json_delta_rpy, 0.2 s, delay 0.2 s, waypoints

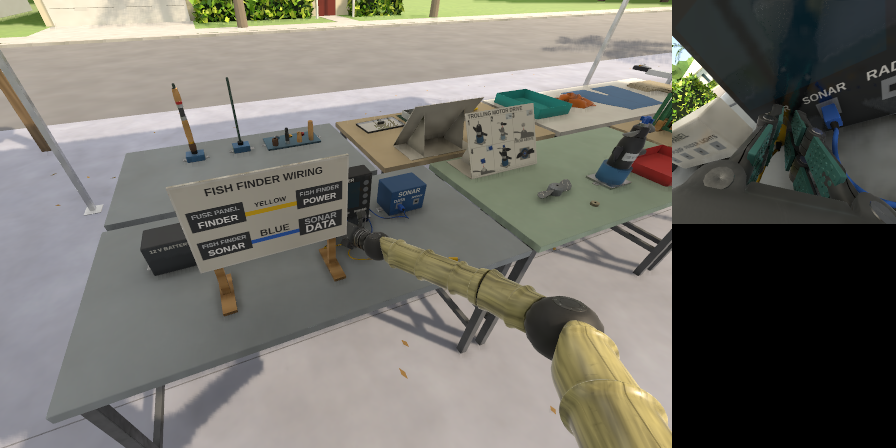R 920 343 63, 51 82 -26, 47 -52 -71, 14. Base. Head 21 39. Camera 130 30 753, 73 28 -63, 36 -93 0

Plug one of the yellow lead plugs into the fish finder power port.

{"arm": {"position": {"x": 4.9, "y": 4.0, "z": 0.0}, "rotation": {"roll": -0.4, "pitch": 0.0, "yaw": -0.9}, "grip": 0.00}, "head": {"pan": -0.1, "tilt": 0.0}}
